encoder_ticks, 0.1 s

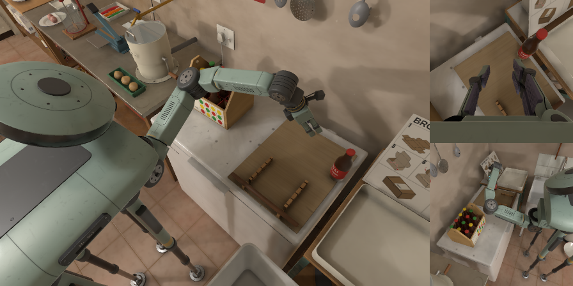R joints -8 109 70 93 91 85 -45, 677 -416 232, 38 -38 -85, -70 -71 0, 46. Torso joints 619. Base. Camera 42 -525 945, 44 40 -81, 58 -81 -8
1953,3293,2844,3110,3088,3013,1539,46,619,0,0,2048

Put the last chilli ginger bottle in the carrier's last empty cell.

2057,3304,2888,3005,3101,3003,1560,46,619,0,0,2048
